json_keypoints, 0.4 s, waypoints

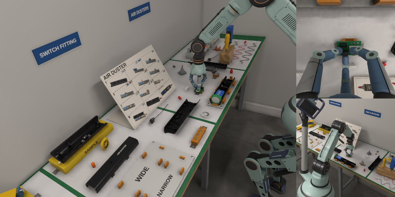R 455 192 829, 0 0 -100, 29 96 0, 18, tips 0 -18 147, 16 10 146, -12 7 147. Base. Camera -186 1091 1498, 65 -52 -55, -68 -72 -12
{"arm": {"points": [454.9, 192.2, 948.7, 449.8, 174.1, 828.7, 460.6, 210.3, 828.7], "thumb": [0.0, -17.6, 146.6], "index": [16.2, 9.9, 146.5], "middle": [-12.2, 6.9, 147.0]}, "base": [0.0, 0.0, 0.000]}

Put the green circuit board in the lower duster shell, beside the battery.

{"arm": {"points": [455.0, 192.4, 947.9, 452.4, 182.4, 827.9, 458.3, 202.3, 827.9], "thumb": [0.0, -6.8, 141.7], "index": [2.8, 1.8, 139.5], "middle": [1.2, -0.9, 138.7]}, "base": [-0.1, 0.1, 0.000]}
